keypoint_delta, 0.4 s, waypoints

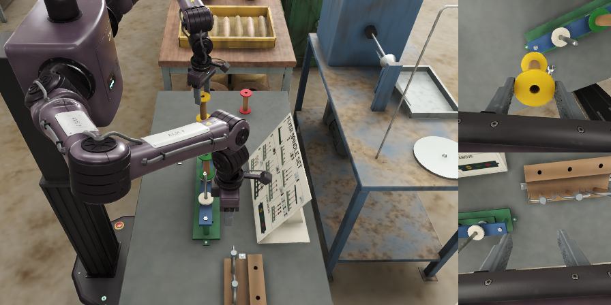R 13 813 577, 0 100 0, 1 0 -100, 62. L -79 811 1066, 0 100 0, -46 0 -89, 54. Base. Camera 1124, 1 72 70, 100 -2 0

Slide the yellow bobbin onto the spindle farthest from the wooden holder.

R499500500 L512456454501500505497500497 B500500500
